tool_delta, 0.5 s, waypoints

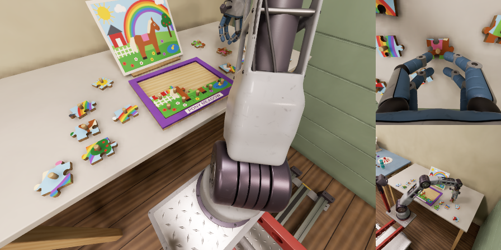R 197 267 727, 0 100 0, -65 0 76, 20, tips 18 -18 147, 18 18 146, -18 18 146, -18 -18 147. Base. Camera 328, 0 79 61, 100 0 0

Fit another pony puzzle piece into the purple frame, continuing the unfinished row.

R499499524500499500499t500501500i500499500m500500500r500500500
